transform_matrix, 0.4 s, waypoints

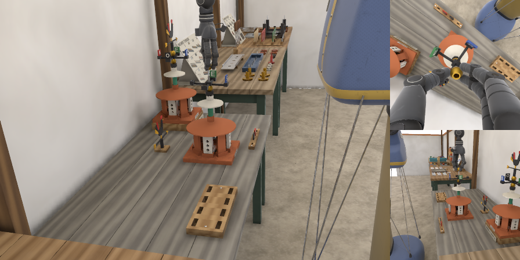R 592 -358 417, 0 0 -100, -42 91 0, 19, tips 0 -21 176, 15 20 178, -15 22 178. Base. Camera 327 1248 784, 19 -91 -38, -98 -18 -6
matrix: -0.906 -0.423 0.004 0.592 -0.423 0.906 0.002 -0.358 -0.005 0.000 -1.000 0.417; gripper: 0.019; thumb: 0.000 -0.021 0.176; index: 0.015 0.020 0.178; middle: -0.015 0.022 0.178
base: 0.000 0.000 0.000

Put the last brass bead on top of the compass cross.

matrix: -0.906 -0.423 0.004 0.592 -0.423 0.906 0.001 -0.357 -0.004 0.000 -1.000 0.413; gripper: 0.004; thumb: 0.000 -0.010 0.172; index: 0.015 0.011 0.175; middle: -0.015 0.013 0.175
